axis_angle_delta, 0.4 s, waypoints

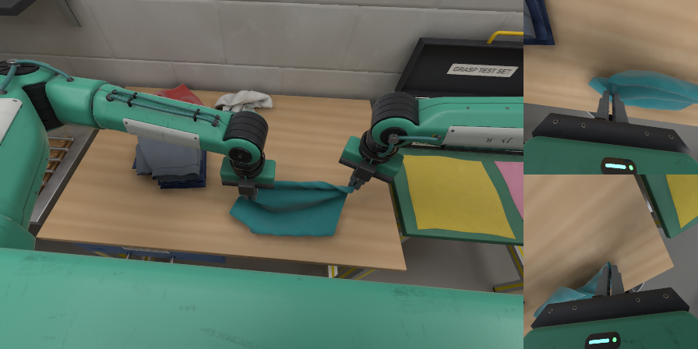R 449 -194 925, -1 0 -100, -42 -91 1, 4. L 408 58 901, 0 0 -100, -1 -100 0, 7. Base. Head 5 57. Camera 125 5 1437, 54 5 -84, 9 -100 0

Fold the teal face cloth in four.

right position: 5.6 0.7 -3.1; rotation: 0.09 -0.64 0.77 0.6; gripper: 0.0
left position: 4.1 0.2 -2.8; rotation: 0.03 -0.93 -0.37 0.4; gripper: 0.7
base: 0.0 0.0 0.0
